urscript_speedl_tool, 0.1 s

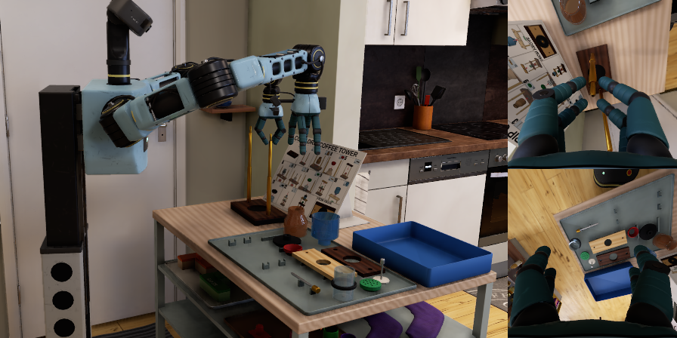R 136 296 1527, 0 100 0, -17 0 98, 112, tips 19 -66 131, 19 66 131, -19 66 131, -19 -66 131. L 65 390 2082, 0 100 1, -98 0 -19, 16, tips 19 16 130, 19 -16 131, -19 -15 130, -19 14 130. Base. Camera 1509, 1 23 97, 100 -3 0

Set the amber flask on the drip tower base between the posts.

speedl(in_tool([0.000, 0.000, 0.000, 0.00, 0.00, 0.00]), a=5) # right
rq_move(0) # right
set_thumb([0.000, 0.000, 0.000]) # right
set_index([0.000, 0.000, 0.000]) # right
set_middle([0.000, 0.000, 0.000]) # right
set_ring([0.000, 0.000, 0.000]) # right
speedl(in_tool([0.000, 0.000, 0.000, 0.00, 0.00, 0.00]), a=5) # left
rq_move(212) # left
set_thumb([0.001, 0.009, -0.002]) # left
set_index([0.000, -0.017, 0.007]) # left
set_middle([0.000, 0.000, 0.000]) # left
set_ring([0.000, 0.000, 0.000]) # left
set_base([0.000, 0.000, 0.00])
